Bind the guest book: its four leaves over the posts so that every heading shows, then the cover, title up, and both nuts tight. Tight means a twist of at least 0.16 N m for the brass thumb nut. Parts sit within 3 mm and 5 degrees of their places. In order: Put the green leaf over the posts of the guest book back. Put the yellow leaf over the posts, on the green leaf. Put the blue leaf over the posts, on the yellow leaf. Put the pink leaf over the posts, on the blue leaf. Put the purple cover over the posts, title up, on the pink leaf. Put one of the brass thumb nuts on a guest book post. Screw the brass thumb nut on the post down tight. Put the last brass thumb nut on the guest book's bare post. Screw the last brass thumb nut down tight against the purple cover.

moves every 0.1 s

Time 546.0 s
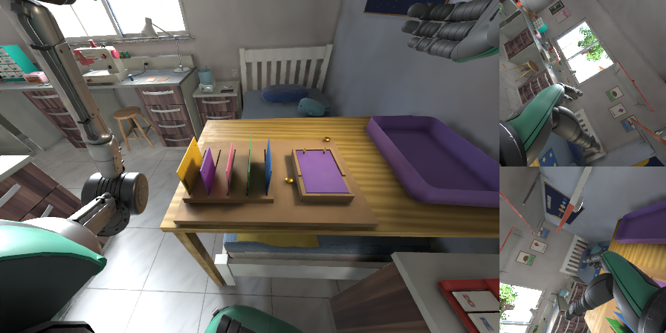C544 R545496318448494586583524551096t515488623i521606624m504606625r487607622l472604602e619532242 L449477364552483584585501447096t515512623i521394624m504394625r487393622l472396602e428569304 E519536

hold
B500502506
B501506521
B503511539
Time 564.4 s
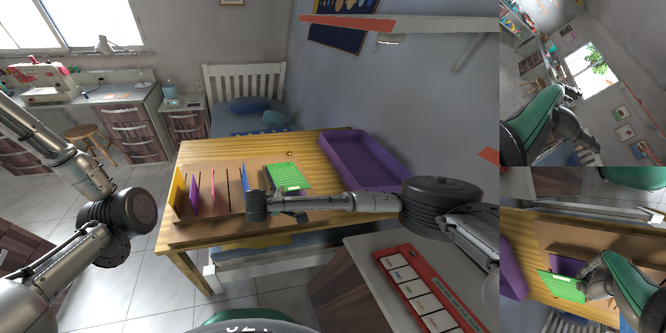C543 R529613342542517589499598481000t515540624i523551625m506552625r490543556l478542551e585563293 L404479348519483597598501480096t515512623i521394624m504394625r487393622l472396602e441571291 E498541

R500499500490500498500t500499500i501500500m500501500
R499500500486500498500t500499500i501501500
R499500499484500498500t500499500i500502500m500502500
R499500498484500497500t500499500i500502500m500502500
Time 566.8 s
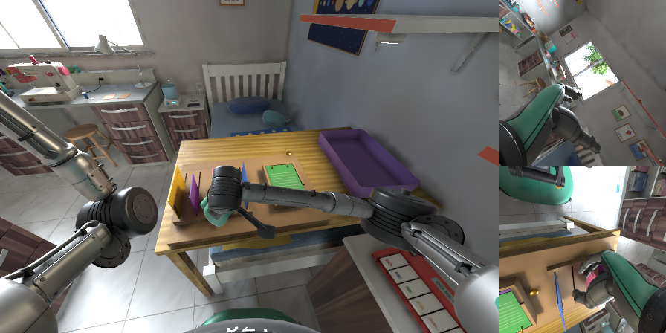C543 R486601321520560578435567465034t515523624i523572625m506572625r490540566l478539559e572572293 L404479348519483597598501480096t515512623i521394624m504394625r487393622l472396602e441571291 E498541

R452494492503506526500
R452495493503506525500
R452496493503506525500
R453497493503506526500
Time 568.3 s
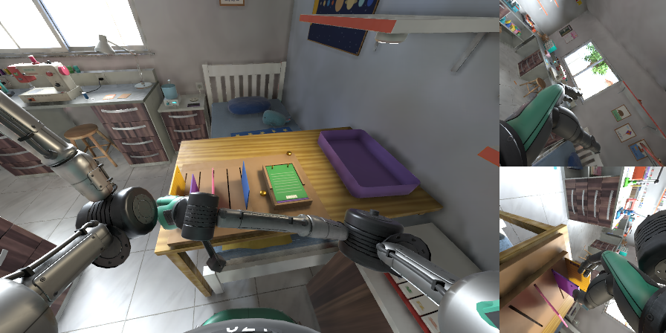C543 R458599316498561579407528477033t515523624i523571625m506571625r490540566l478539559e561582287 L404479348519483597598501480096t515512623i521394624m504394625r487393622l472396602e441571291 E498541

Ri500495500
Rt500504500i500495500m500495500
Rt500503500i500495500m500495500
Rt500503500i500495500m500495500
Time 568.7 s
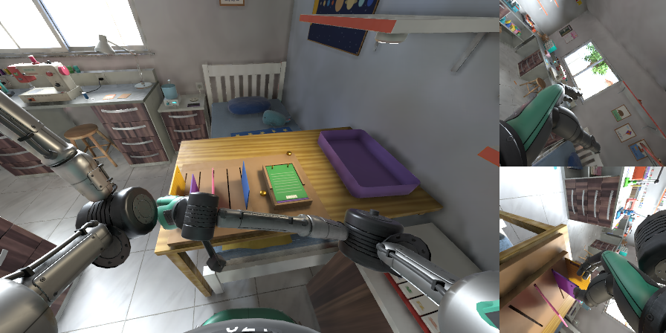C543 R458599316498561579407528477022t515528624i523564626m506564625r490540566l478539559e561582287 L404479348519483597598501480096t515512623i521394624m504394625r487393622l472396602e441571291 E498541

Rt500503500i500495500m500495500
Rt500503500i500495500m500495500
Rt500504500i500494500m500495500
Rt500504500i500494500m500495500
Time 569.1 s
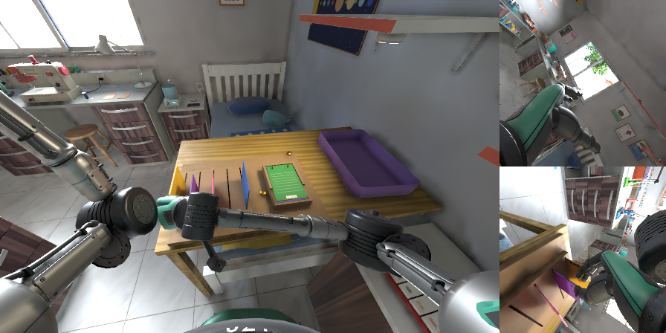C543 R458599316498561579407528477012t515531624i524558626m506558625r490540566l478539559e561582287 L404479348519483597598501480096t515512623i521394624m504394625r487393622l472396602e441571291 E498541

Rt500504500i500494500m500495500
Rt499504500i500494500m500495500
Rt499504500m500495500
Rt500504500
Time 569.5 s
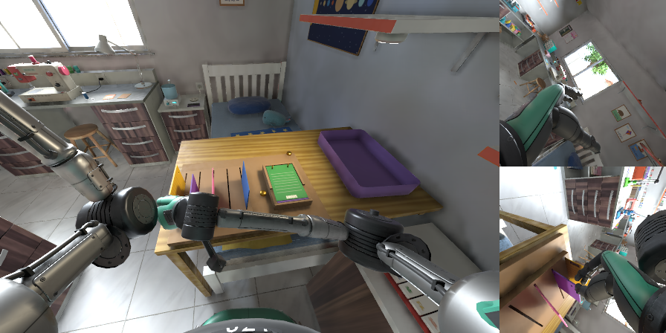C543 R458599316498561579407528477001t515536624i524552626m506552626r490540566l478539559e561582287 L404479348519483597598501480096t515512623i521394624m504394625r487393622l472396602e441571291 E498541

Rt500504500
Rt500504500
Rt500504500
Rt500504499i500498499m500498499
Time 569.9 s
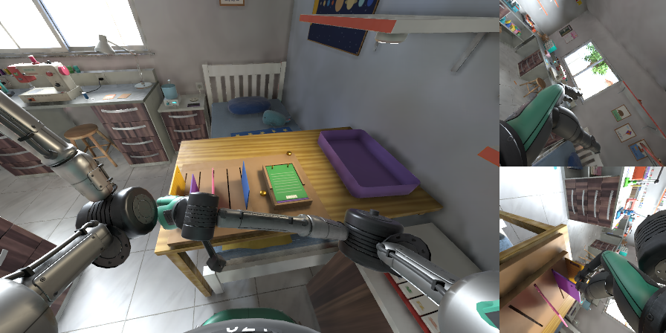C543 R458599316498561579407528477000t515540624i524551626m506550626r490540566l478539559e561582287 L404479348519483597598501480096t515512623i521394624m504394625r487393622l472396602e441571291 E498541

Rt502516493i498492496m499492495r500500498l501500498
Rt502518493i497491496m499491495r500500497
Rt501509497i498496498m500496498l501501497
Rt500501500i500499500m501499500r500500497
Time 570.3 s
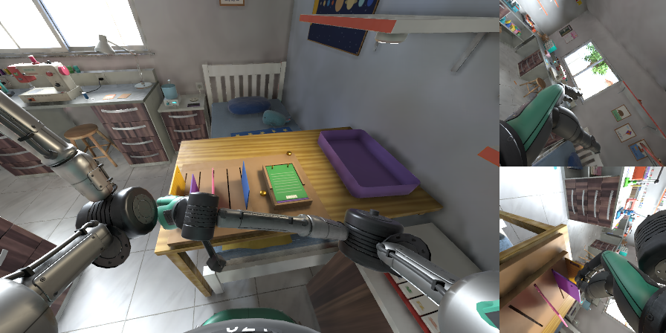C543 R458599316498561579407528477000t515543624i523550625m506549625r490540563l479540557e561582287 L404479348519483597598501480096t515512623i521394624m504394625r487393622l472396602e441571291 E498541

Rr500500497l500500498
Rt500501499m500499499r500500497l500500498
Rm499499499r500501498l500500498
hold
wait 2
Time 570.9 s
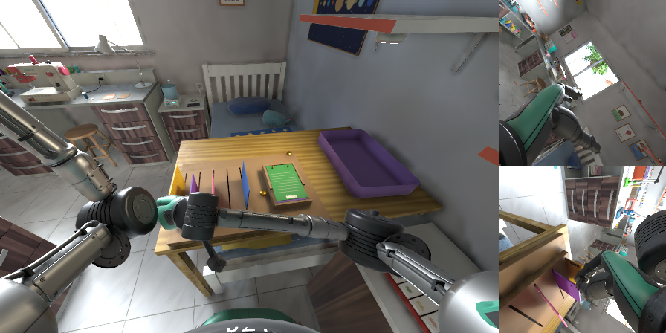C543 R458599316498561579407528477000t515541624i524550625m506550625r491541560l479540554e561582287 L404479348519483597598501480096t515512623i521394624m504394625r487393622l472396602e441571291 E498541

Rt500501500i499501500m501501500r499500501l500500501 L500502499499501502500e493502498
Rt500493501i501509501m501509501r500500502l500500502 L499505499497503505500e483506495
Rt500484501i500518501m501518501r500499504l500500503 L497510499495507509500e467510488
Rt500482500i500514499m500520500r500499505l500500503 L496515498494510513500e456512481
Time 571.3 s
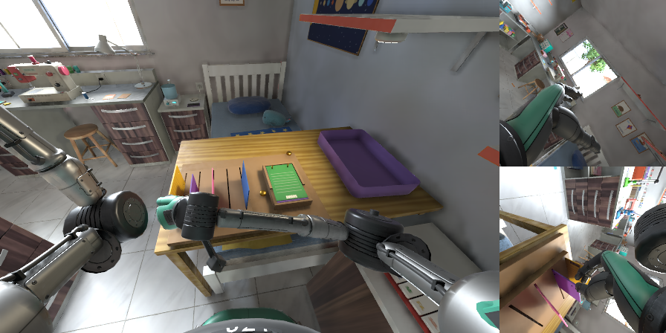C543 R458599316498561579407528477009t515535624i524558626m507558625r490541562l479540556e561582287 L404481348525488596597507475096t515512623i521394624m504394625r487393622l472396602e433573289 E498541

Ri499514499 L496518497492513516500e459511480
Rt500494500l500500502 L496520498491514517500e468507483
L497520498490515518500e474503485
Rl500499501 L498520499490515519500
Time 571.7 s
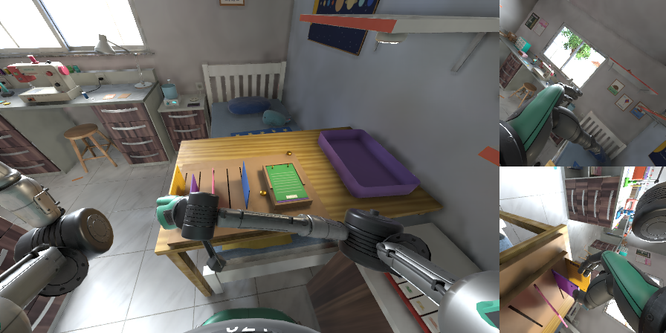C543 R458599316498561579407528477035t515522624i523571625m506572625r490540566l478540559e562582288 L404491347544509589586525455096t515512623i521394624m504394625r487393622l472396602e419576281 E498541

L498519498491515519500
L497520498491514518500
L497520499491514518500
L498520499490515518500
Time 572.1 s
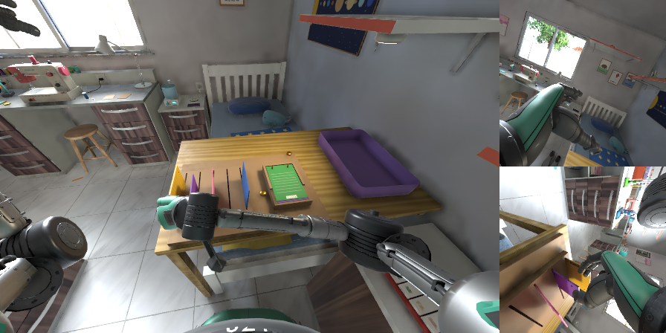C543 R458599317498561579407528477035t515522624i523572625m506572625r490540566l478539559e562582288 L403501346556535575565538434096t515512623i521394624m504394625r487393622l472396602e410575276 E498541

R496499500501501502500 L499520499490515519500
R491499499501501505500 L499520499491514519500
R484499498501502509500 L499521500491514518500
R478499497501503512500 L500521500490514518500
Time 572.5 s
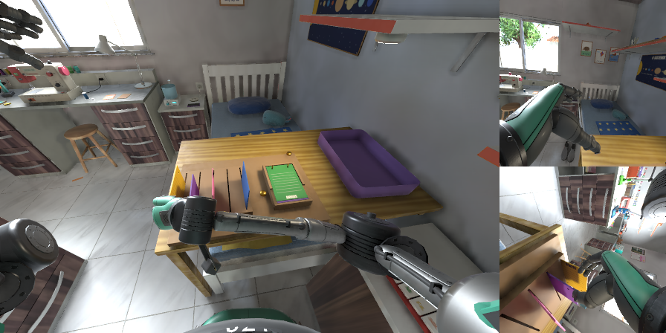C543 R454599316495560580405521479035t515522624i523572625m506572625r490540566l478539559e560584286 L403511345557560556537542417096t515512623i521394624m504394625r487393622l472396602e402571273 E498541

R475499496501503513500 L500520500490514519500
R476499496501502513500 L500520500491514518500
R481499497501502510500 L500518500492513517500
R488500499501501507500 L500516500493511515500e483487490
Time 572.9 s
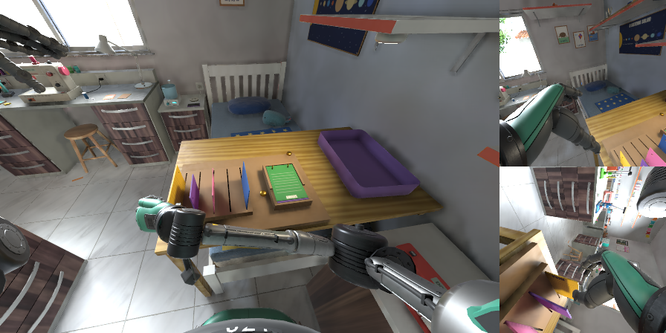C543 R444598315488558581402505483035t515522624i523572625m506572625r490540566l478539559e555588282 L402521344547581535508535407096t515512623i521394624m504394625r487393622l472396602e396565271 E498541

L501511500495508511500e485489490
R499500499500500501500 L500508499496505506500
hold
hold
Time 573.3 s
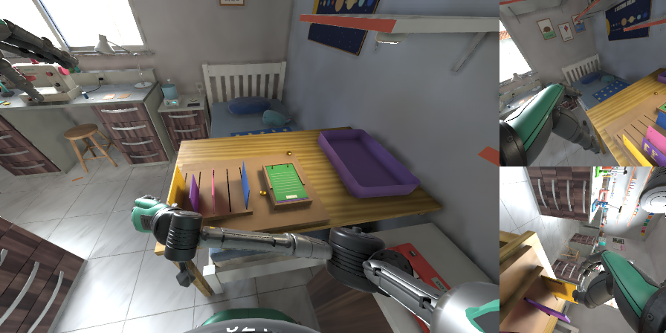C543 R443598315487557581401501483035t515522624i523572625m506572625r490540566l478539559e554589281 L402524344541588526496530405096t515512623i521394624m504394625r487393622l472396602e392562268 E498541

hold
R500503505501500500500t500506500i500496500m500496500
R500508510
R499513516501500500500i500496500m500496500 L501500500500500501500
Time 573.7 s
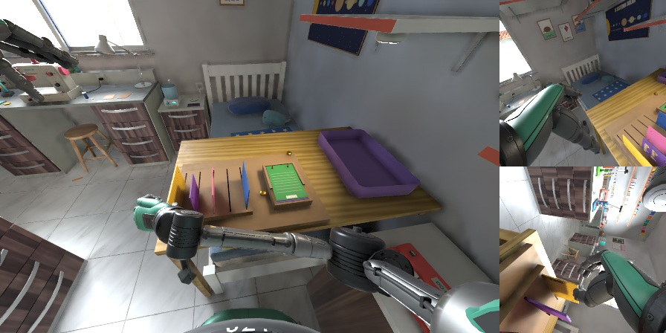C543 R443600317487556581401502483028t515526624i523569625m506569625r490540566l478539559e554589281 L402524344541587526497530405096t515512623i521394624m504394625r487393622l472396602e392562268 E498541

R497514520502500500500t500505500i500496500m500496500
R497512518t500504500i500496500m500496500 L500500500500500500500
R498508512t500504500i500495500m500496500
R500504506t500504500i500495500m500496500
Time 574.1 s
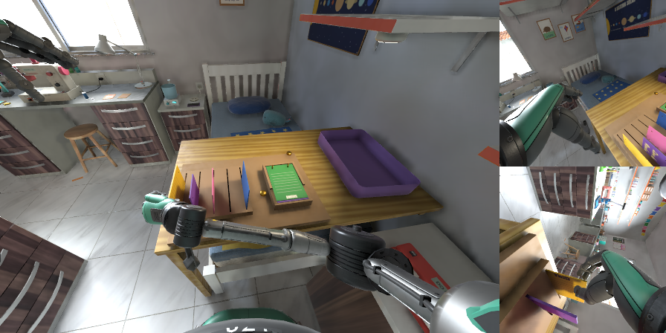C543 R442605324487555582401502483018t515531624i523564625m506564625r490540566l478539559e554588281 L402525344540588526496530405096t515512623i521394624m504394625r487393622l472396602e392562268 E498541

Rt500504500i500495500m500496500
Rt500505500i500495500m500496500
Rt500505500i500495500m500496500
Rt500505500i500495500m500496500
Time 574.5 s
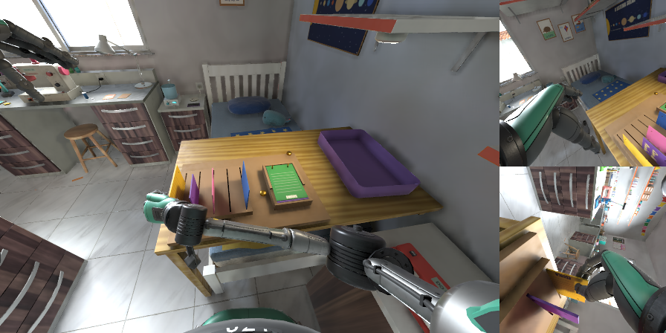C543 R442605324487555582401502483008t515536625i523558625m506559625r490540566l478539559e554588282 L402524344540588526497530405096t515512623i521394624m504394625r487393622l472396602e392562268 E498541

Rt500505500i500495500m500495500
Rt500505500i500495500m500495500
Rt500503500m500495500
Rt500509497i499496498m500497498l501500500
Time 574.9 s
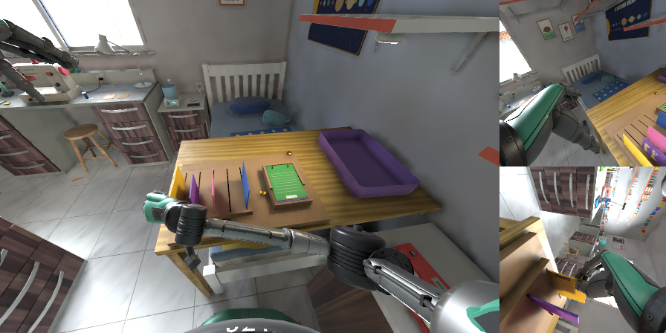C543 R442605324487555582401502483000t515539625i524554626m507555626r490540566l478539559e554588282 L402524344540588526496530405096t515512623i521394624m504394625r487393622l472396602e392562268 E498541

Rt503525489i497489495m499491495r500501498l501500498
Rt505539478i495482491m498484490r500500497
Rt506541475i495479489m498481488r500500497l501500497
Ri494479489m498480488r500500497
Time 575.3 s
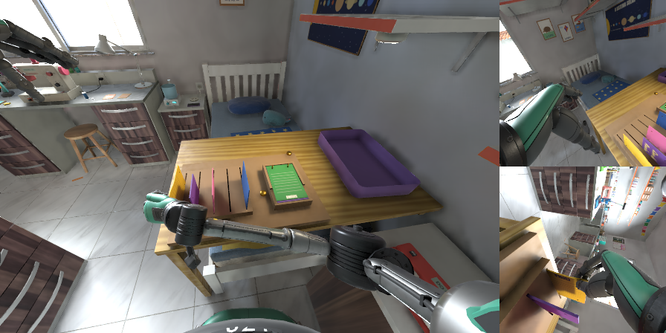C543 R442605324487555582401502483000t515542624i526552625m507555625r490540563l479539557e554588282 L402525344540588526497530405096t515512623i521394624m504394625r487393622l472396602e392562268 E498541

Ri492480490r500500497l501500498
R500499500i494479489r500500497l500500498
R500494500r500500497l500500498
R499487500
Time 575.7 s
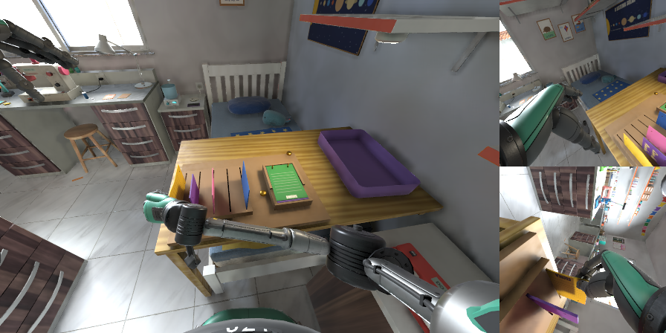C543 R442604324487555582401502483000t514543624i524553625m505555625r490540560l479539554e554588282 L402524344540588526497530405096t515512623i521394624m504394625r487393622l472396602e392562268 E498541

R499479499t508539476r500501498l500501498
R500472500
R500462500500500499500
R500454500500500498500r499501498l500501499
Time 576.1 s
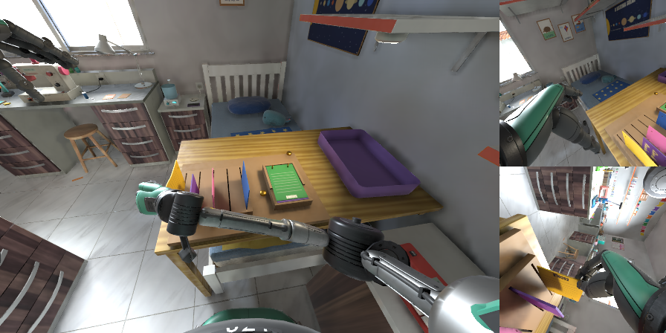C543 R442593324487555582401502483000t514543624i524553625m505555625r491541558l479540552e552584285 L402524344540588526497530405096t515512623i521394624m504394625r487393622l472396602e392562268 E498541

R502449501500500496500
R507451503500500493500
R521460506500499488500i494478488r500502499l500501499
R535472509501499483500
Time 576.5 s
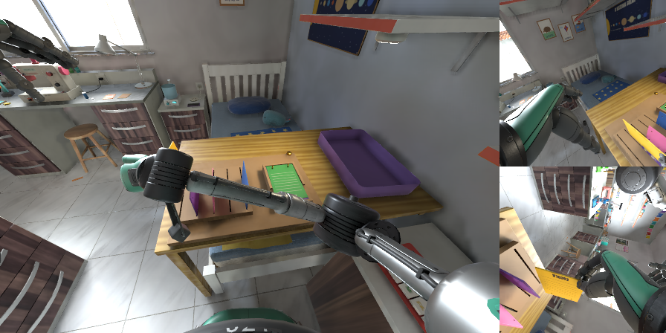C543 R446573325492556582402513482000t514543624i524553625m505555625r490542556l478542551e549574293 L402525344541588526497530405096t515512623i521394624m504394625r487393622l472396602e392562268 E498541

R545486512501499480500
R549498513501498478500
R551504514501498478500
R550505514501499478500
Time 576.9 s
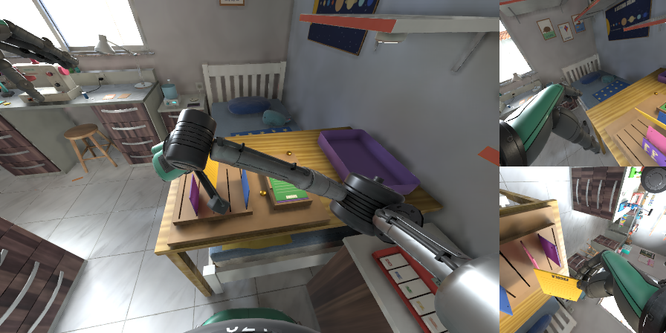C543 R466570331507554584411542480000t514543624i525553625m505555625r490543556l478542551e558566298 L402524344541588526496530405096t515512623i521394624m504394625r487393622l472396602e392562268 E498541

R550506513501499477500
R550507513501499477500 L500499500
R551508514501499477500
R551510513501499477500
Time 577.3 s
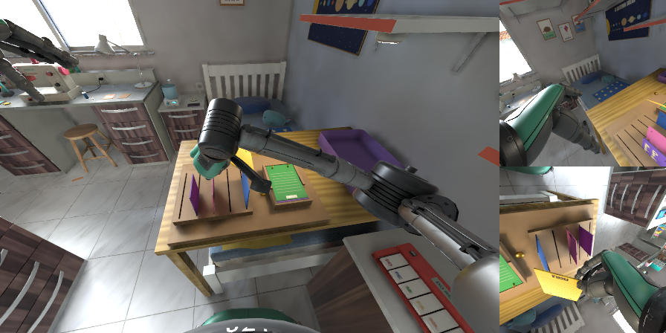C543 R488572336522547585430569479000t514543624i525553625m505555625r490543556l478542551e569560300 L402524344541588526497530405096t515512623i521394624m504394625r487393622l472396602e392562268 E498541

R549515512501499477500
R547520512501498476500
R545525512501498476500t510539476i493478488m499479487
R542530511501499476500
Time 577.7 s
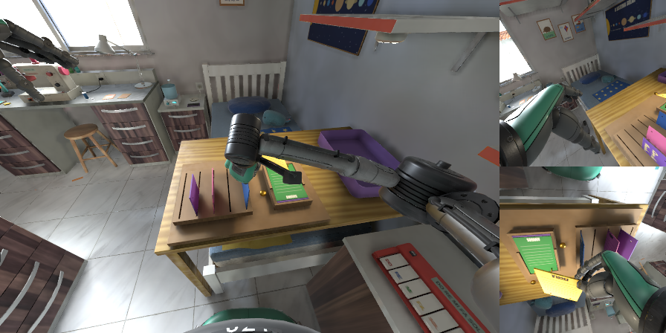C543 R509580342534536587459589480000t514543624i525553625m506555625r490543556l478542551e580557298 L402524344541588526497530405096t515512623i521394624m504394625r487393622l472396602e392562268 E498541

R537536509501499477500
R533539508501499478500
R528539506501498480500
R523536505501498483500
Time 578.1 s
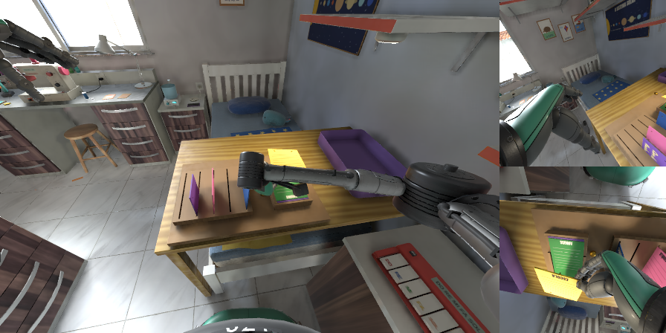C543 R524595346542521588490598481000t515542624i524553625m506555625r490543556l478542551e584559296 L402524344540588526497530405096t515512623i521394624m504394625r487393622l472396602e392562268 E498541

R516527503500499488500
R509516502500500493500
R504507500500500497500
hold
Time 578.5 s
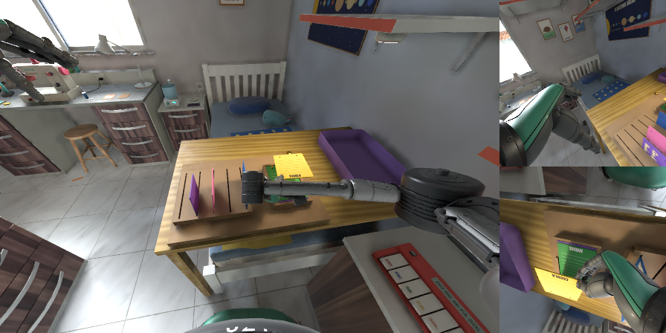C543 R528603347543515589503598482000t515542624i524553625m506555625r490543556l478542551e584560295 L402524344540588526497530405096t515512623i521394624m504394625r487393622l472396602e392562268 E498541

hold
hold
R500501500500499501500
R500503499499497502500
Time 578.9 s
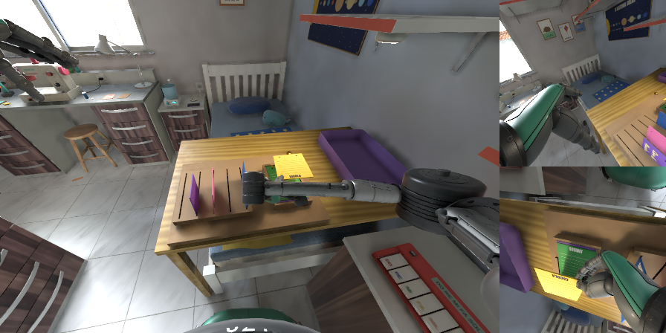C543 R528604347542516589502598481000t515542624i524553625m506555625r490543556l478542551e584561295 L402524344540588526497530405096t515512623i521394624m504394625r487393622l472396602e392562268 E498541

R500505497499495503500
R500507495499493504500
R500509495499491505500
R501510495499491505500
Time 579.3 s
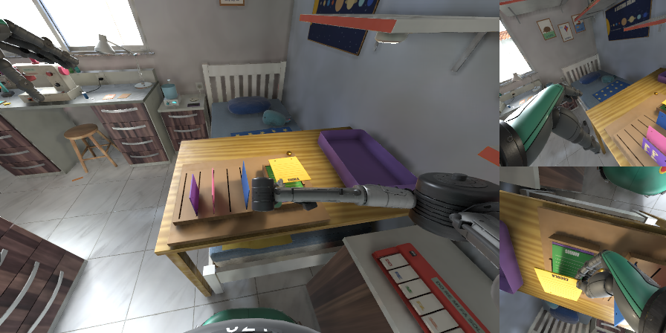C543 R528607345531520593498598480000t515542624i524553625m506555625r490543556l478542551e589561293 L402524344540588526497530405096t515512623i521394624m504394625r487393622l472396602e392562268 E498541

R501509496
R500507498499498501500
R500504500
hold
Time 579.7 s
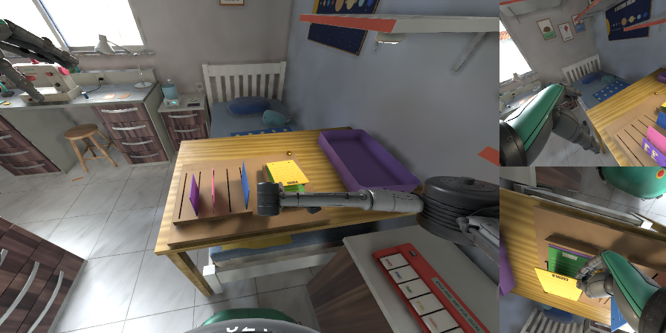C543 R528610345527521594497598479000t515542624i524553625m506555625r490543556l478542551e592561291 L402524344540588526497530405096t515512623i521394624m504394625r487393622l472396602e392562268 E498541

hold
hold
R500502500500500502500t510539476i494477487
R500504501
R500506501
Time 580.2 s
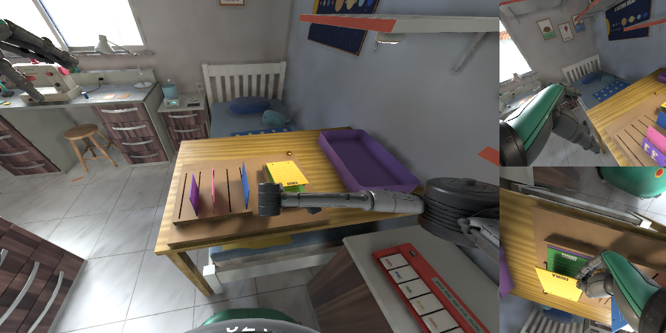C543 R528611345527521594496598479000t515542624i523553625m506555625r490543556l478542551e592562291 L402524344540588526496530405096t515512623i521394624m504394625r487393622l472396602e392562268 E498541

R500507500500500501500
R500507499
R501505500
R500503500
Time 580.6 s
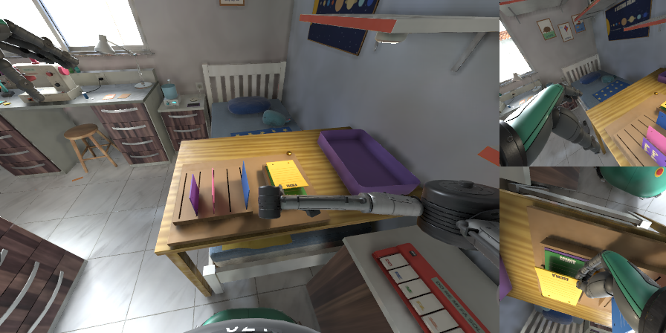C543 R528614345527522594495598479000t515542624i523553625m506555625r490543556l478542551e592563290 L402524344540588526497530405096t515512623i521394624m504394625r487393622l472396602e392562268 E498541

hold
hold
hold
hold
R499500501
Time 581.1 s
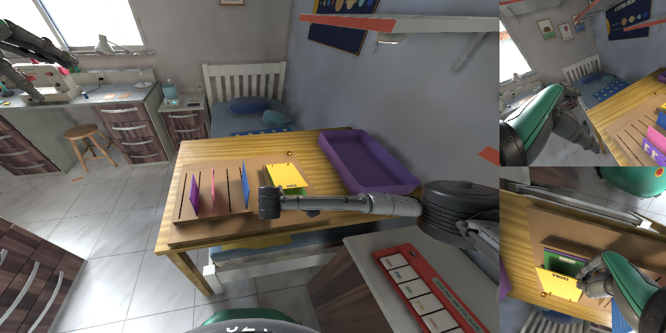C543 R528614345527522594495598479000t515542624i523553625m506555625r490543556l478542551e592563290 L402524344540588526497530405096t515512623i521394624m504394625r487393622l472396602e392562268 E498541

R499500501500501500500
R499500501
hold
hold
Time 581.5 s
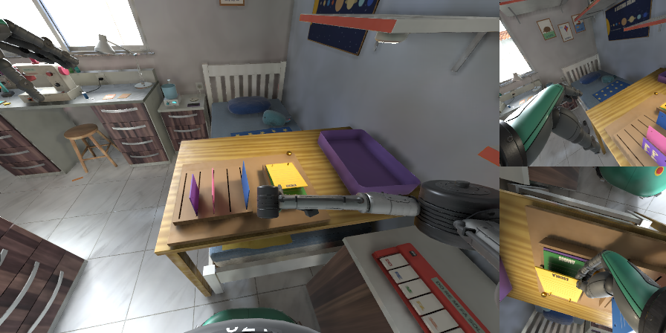C543 R528614345528522594495598479000t515542624i523553625m506555625r490543556l478542551e591563290 L402524344540588526497530405096t515512623i521394624m504394625r487393622l472396602e392562268 E498541

hold
R500499500497500499500t506521491i497488495m499489494
R500498500494500499500t501500500i500499500m500499500
R500497500489500498500t500499500i500501500m500501500
